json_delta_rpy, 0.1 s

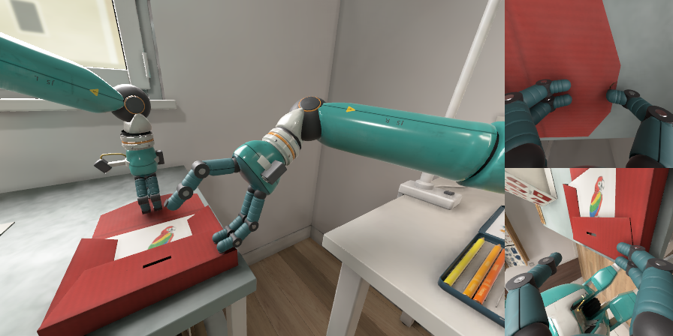R 406 71 812, -42 71 -56, 23 -52 -82, 81, tips 0 -49 146, 12 48 147, -12 48 147. L 582 249 734, 5 2 -100, 87 49 6, 46, tips 0 32 129, 12 -31 131, -12 -31 131. Base. Head 0 20. Camera 190 0 970, 94 0 -34, 0 -100 0

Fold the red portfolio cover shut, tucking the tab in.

{"right": {"grip": 0.75}, "left": {"position": {"x": -0.6, "y": -0.2, "z": -0.5}, "rotation": {"roll": -0.5, "pitch": 1.1, "yaw": 0.0}, "grip": 0.38, "thumb": {"thumb_x": 0.0, "thumb_y": -1.0, "thumb_z": -0.1}}}
